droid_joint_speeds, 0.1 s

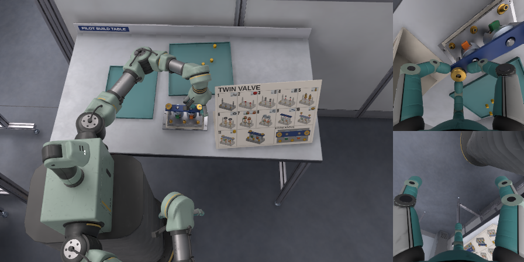R joints 105 37 -77 127 -111 125 139, 355 -140 186, 0 0 -100, 0 100 0, 142, tips 0 -82 147, 71 41 147, -71 41 147. L joints 79 63 -64 105 -141 137 158, 453 375 100, -1 -2 -100, -98 20 1, 34, tips 0 26 133, 22 -12 132, -22 -12 133. Torso joints 333. Base. Camera 412 -413 1436, 1 45 -89, 100 -7 -2

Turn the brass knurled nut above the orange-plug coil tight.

[0.00, 0.00, 0.00, 0.00, 0.00, 0.00, 0.00, 0.00, 0.000, 0.000, 0.000, 0.000, 0.000, 0.000, 0.000, 0.000, 0.000, 0.02, 0.00, -0.01, -0.01, 0.00, 0.01, 0.02, 0.76, 0.000, 0.000, 0.000, 0.000, 0.000, 0.000, 0.000, 0.000, 0.000, 0.000, 0.000, 0.000, 0.00]
